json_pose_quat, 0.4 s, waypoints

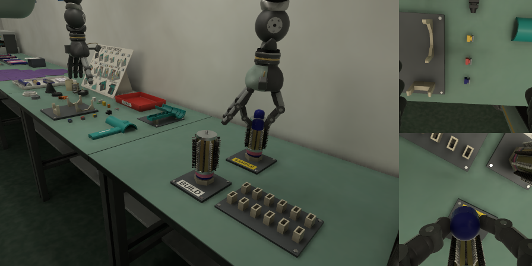R 525 -359 180, 0 1 -100, -55 83 1, 26, tips 0 -23 145, 23 85 142, 0 21 147, -23 87 141. L 402 437 182, 0 0 -100, 0 -100 0, 126, tips 0 76 145, 23 -74 147, 0 -74 147, -23 -74 147. Base. Camera -48 -697 404, 67 64 -38, 70 -71 4
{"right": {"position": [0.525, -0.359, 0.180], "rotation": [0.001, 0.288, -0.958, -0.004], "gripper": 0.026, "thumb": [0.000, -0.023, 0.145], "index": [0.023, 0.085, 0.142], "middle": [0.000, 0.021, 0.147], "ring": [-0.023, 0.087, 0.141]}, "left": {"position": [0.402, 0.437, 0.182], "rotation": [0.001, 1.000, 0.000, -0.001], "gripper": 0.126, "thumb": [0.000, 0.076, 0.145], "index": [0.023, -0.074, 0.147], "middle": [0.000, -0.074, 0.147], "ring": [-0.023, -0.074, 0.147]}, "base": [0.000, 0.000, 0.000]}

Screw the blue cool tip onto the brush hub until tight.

{"right": {"position": [0.514, -0.351, 0.223], "rotation": [0.003, 0.602, -0.798, -0.003], "gripper": 0.012, "thumb": [0.000, -0.015, 0.143], "index": [0.023, 0.088, 0.140], "middle": [0.000, 0.008, 0.142]}, "left": {"rotation": [0.001, 1.000, 0.000, 0.000]}}
